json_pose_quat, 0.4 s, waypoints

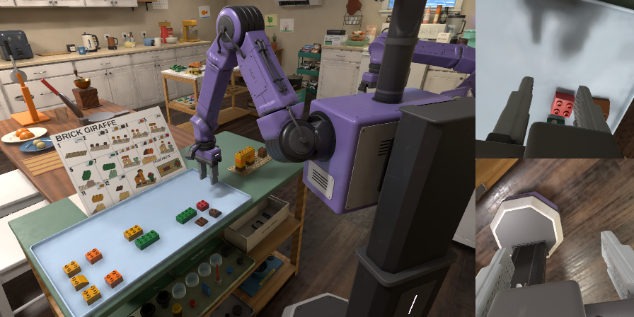R 355 -260 291, 0 0 -100, 0 -100 0, 94. L 389 379 90, 1 -1 -100, -86 -51 0, 45. Base. Camera -465 564 618, 84 -29 -46, -34 -94 -2
{"right": {"position": [0.355, -0.260, 0.291], "rotation": [0.001, -1.000, 0.000, 0.000], "gripper": 0.094}, "left": {"position": [0.389, 0.379, 0.090], "rotation": [0.002, 0.869, -0.494, 0.004], "gripper": 0.045}, "base": [0.000, 0.000, 0.000]}

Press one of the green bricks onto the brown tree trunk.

{"right": {"rotation": [0.000, -1.000, 0.000, 0.000]}, "left": {"position": [0.304, 0.482, 0.066], "rotation": [0.001, 0.872, -0.490, 0.000]}}
